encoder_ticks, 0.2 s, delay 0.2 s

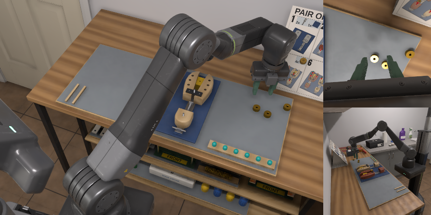R joints 31 54 52 0 74 -47, 586 -389 86, 0 1 -100, 27 -96 -1, 43. Torso joints 453. Base. Camera -282 -285 993, 60 18 -78, 28 -96 0
2399,2660,2642,2051,2891,1517,43,453,0,0,2048

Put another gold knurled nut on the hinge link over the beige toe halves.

2461,2774,2448,2046,2971,1078,43,453,0,0,2048
